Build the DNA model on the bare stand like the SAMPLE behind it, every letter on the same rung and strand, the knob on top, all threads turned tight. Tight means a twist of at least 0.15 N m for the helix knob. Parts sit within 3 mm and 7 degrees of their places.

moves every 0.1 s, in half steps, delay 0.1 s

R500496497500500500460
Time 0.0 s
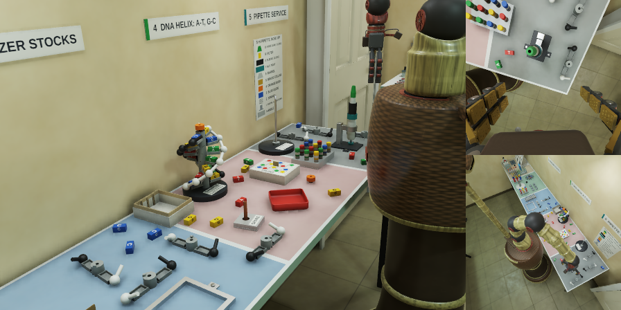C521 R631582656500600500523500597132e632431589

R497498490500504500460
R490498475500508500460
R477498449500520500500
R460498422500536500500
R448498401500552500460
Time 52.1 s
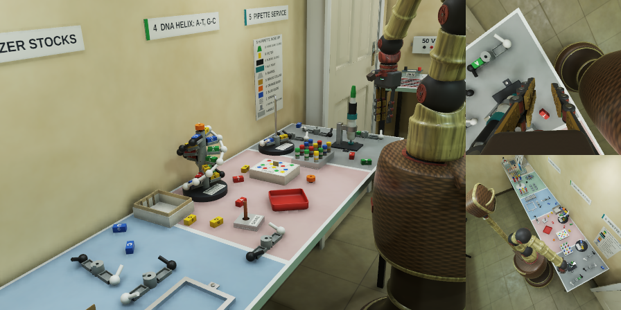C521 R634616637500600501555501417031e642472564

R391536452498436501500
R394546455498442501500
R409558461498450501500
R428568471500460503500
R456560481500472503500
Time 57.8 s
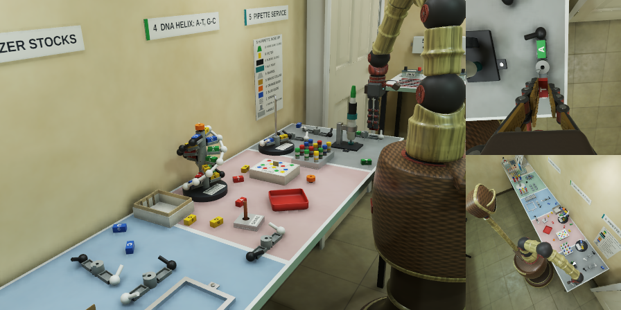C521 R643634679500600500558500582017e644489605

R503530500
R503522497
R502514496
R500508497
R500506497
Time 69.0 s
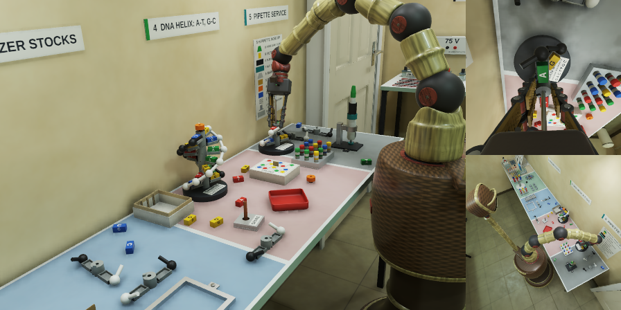C521 R536624661487593465593499463028e597503612

R503512497
R502510499
R502508499
R500504497
hold
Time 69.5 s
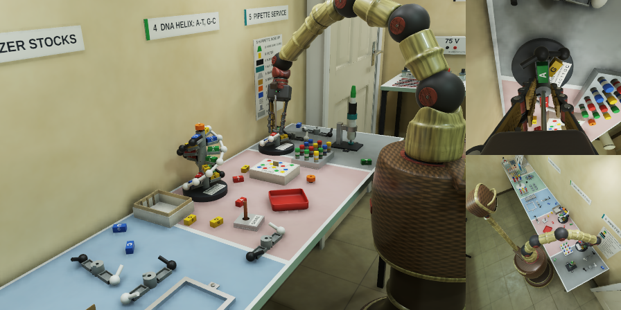C521 R536629661487593465593500463028e596506613

hold
R502496499
hold
hold
hold
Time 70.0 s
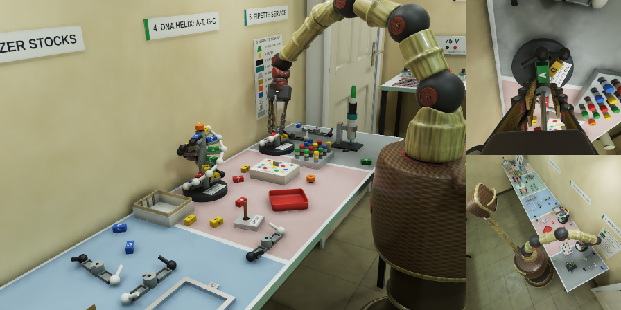C521 R536629661487593465593499463028e596506613

R500496497500500500516
hold
hold
hold
hold
hold
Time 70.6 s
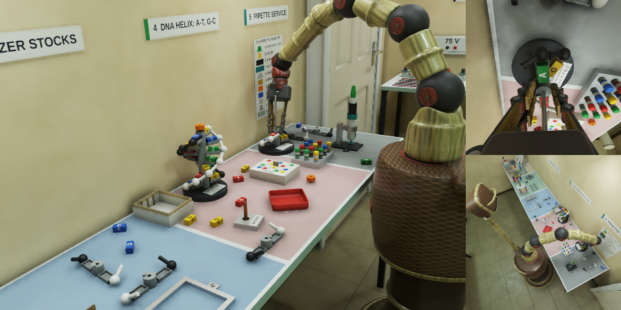C521 R536629661487593465593499463032e596506613

R503496497
hold
hold
R503486500
R505474506
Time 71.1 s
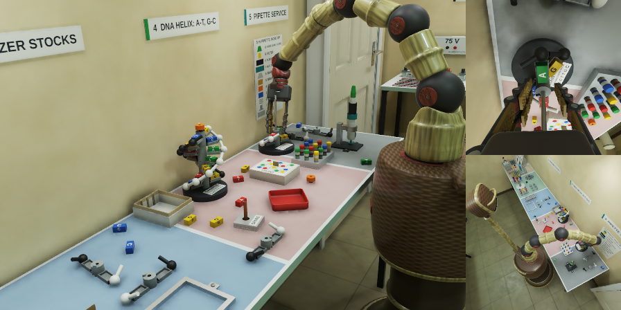C521 R536629661487593465593499463044e596506613

R510442518
R513412526
R513382526503500500500
R510370515504500499500
R503360503507502496500
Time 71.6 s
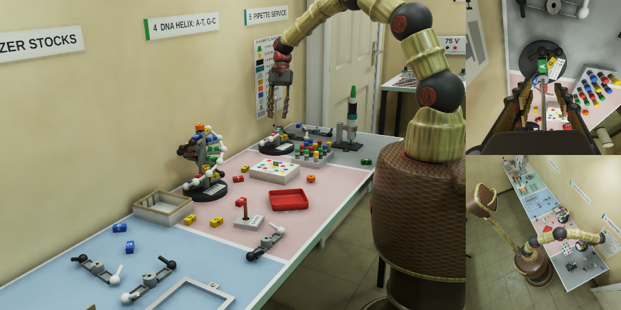C521 R538610666487593466593500463044e600500612

R497362490509502495500
R480380462509502495500
R463408432511502494500
R447460406511502494500
R440508394513504494500
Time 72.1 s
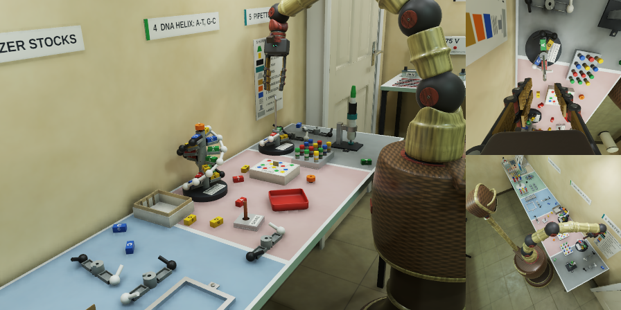C521 R533582658490596475592500461044e604486598

R441552393512504496500
R442568397513504494500
R446576405513504494500
R447580406513504494500
R448582408512504496500
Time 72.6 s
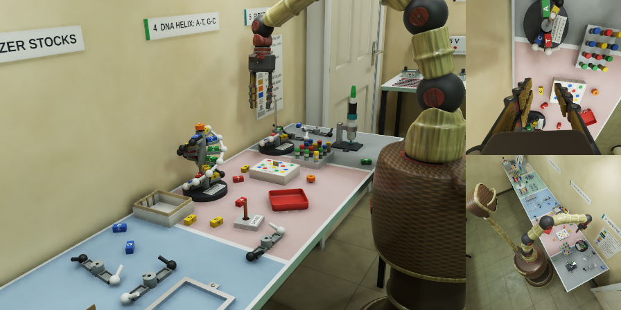C521 R518597633494599487591499458044e598483584

R450586410512502496500
R452590413512502496500
R454596419510502497500
R460598429509504498500
R469598443507502499500
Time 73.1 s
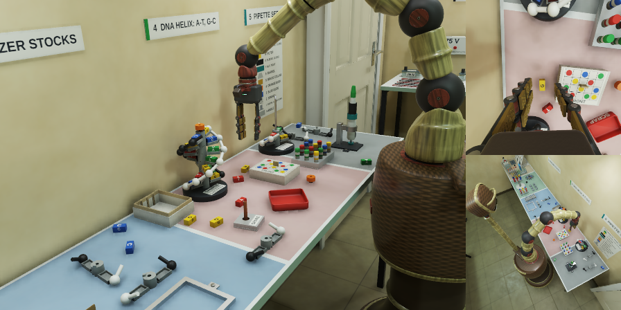C521 R506620612499600496590499456044e586489576

R481582461504502499500
R492558481503502500500
R499528496
hold
R501498502
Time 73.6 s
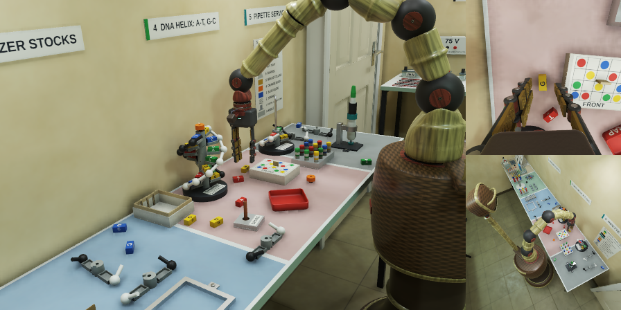C521 R502636605500600500589500455044e576498574

hold
hold
hold
hold
R501494502
hold
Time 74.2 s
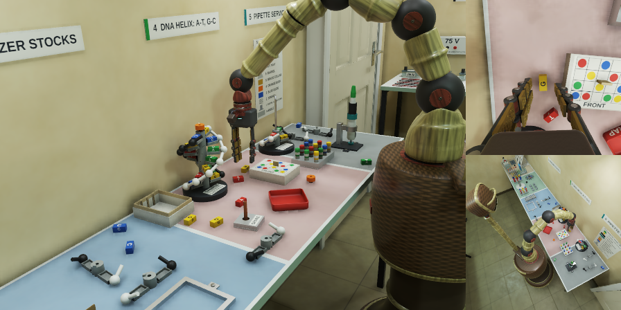C521 R502636605500600500589500455044e576498574

hold
hold
R503496500500500500488
hold
hold
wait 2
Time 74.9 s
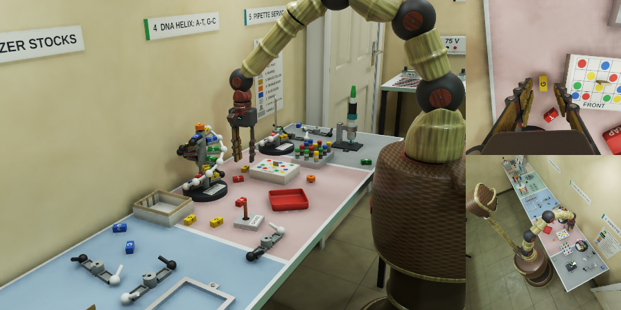C521 R502636605500600500589500455038e576498574

hold
R502502499
R502512499
R502522499500502500500
R502526499
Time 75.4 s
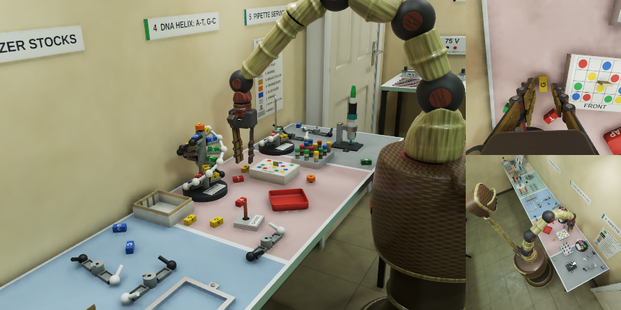C521 R502638605500600500589500454032e575499575

R503526500
R503520500
R503512500
R502504499
hold
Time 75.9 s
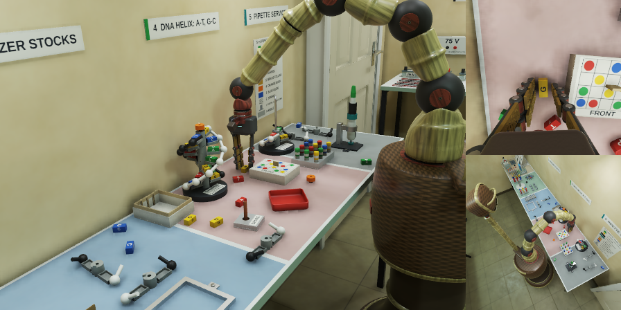C521 R502643605500600500589500454032e573502575

hold
hold
R503496500500500500480
hold
hold
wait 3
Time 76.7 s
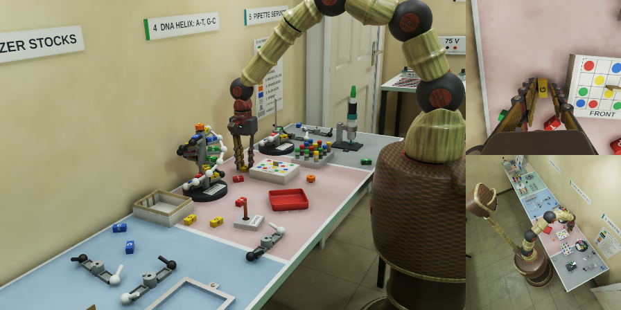C521 R502643605500600500589500454020e573502575

hold
hold
R500492500
R500480500501500502494
R504460502501504502500
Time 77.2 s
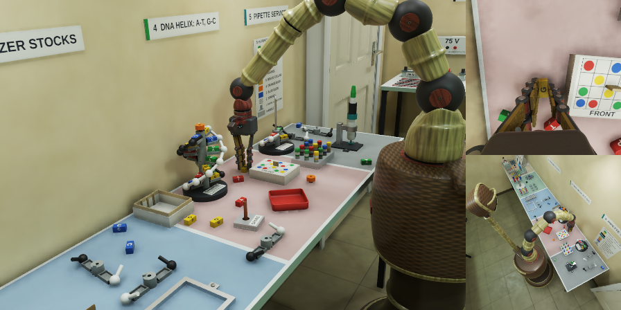C521 R502643605500600500589500454017e573502575

R515430506500512500500
R531414516499520498500
R562416538500528500500
R588434557500536500500
R606450566499540498500
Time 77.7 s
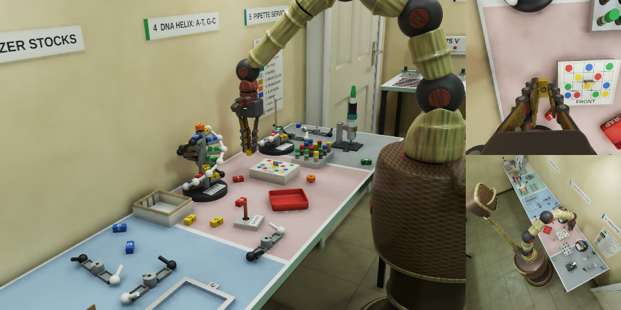C521 R513625612499600500578501438017e587489575

R607456568500544497500
R607462568500548497500
R605464569500550497500
R603468573500552497500
R601472580502554499500
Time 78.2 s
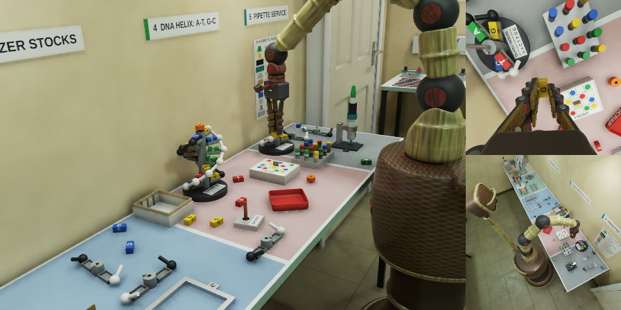C521 R536617627499600499551500414017e601482577

R596478587502556499500
R592482590502556499500
R582488598500556497500
R575492604500556497500
R567500611502556499500
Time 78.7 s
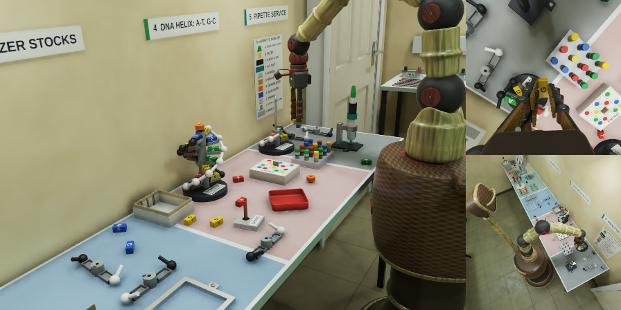C521 R558612650499600499506499400017e611480584

R559504614502554499500
R552510618502554499500
R544514621503552497500
R539520623503550497500
R536526623503546500500
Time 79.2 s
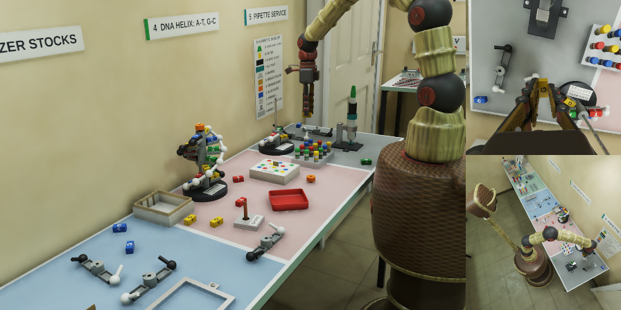C521 R571615679500600499461499408017e613487600

R536534623503544500500
R537544615503540500500
R530556600503534500500
R522562575503526500500
R513554544504518499500
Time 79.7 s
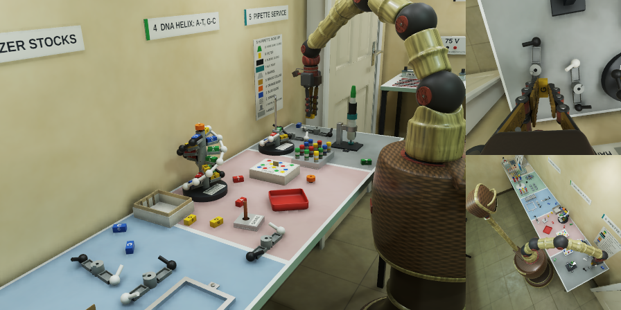C521 R579628708500600499431499428017e613506624

R507538518504510499500
R503516503
R502504499
hold
hold
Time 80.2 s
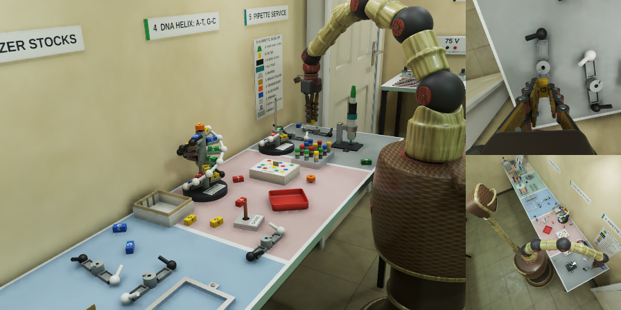C521 R580633711500600500428500431017e613509626

hold
hold
hold
R501496494
hold
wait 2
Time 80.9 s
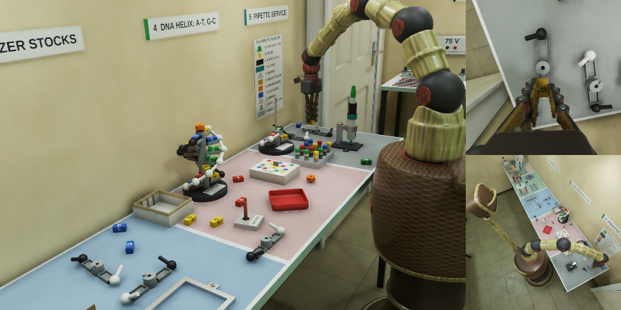C521 R580633710500600500428500431017e613509626

R500508500
R500522500500500503500
R500532497
R502530499501500502500
R502522496
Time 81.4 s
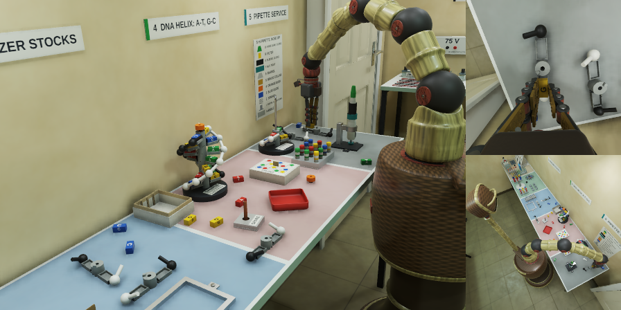C521 R580638711499600500428499431017e613511627

R500514497
R500508497
R502504499
R503502497
hold
